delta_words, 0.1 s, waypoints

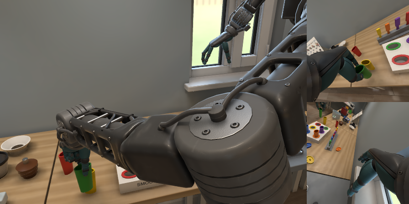R 297 275 1097, 0 100 0, -100 0 1, 96, tips 15 -12 123, 21 106 124, 4 106 125, -13 107 122. L -219 427 529, -1 100 -1, 58 0 -82, 13, tips 15 -25 124, 15 -63 126, 6 -44 68, -10 -41 60. Base. Camera 568, -1 40 92, 100 4 0

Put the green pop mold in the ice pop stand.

R right 0 cw 1 L right 84 up 29 away 125 cw 17 close 13t501488497i502511497m500500495r500498496 B500501499
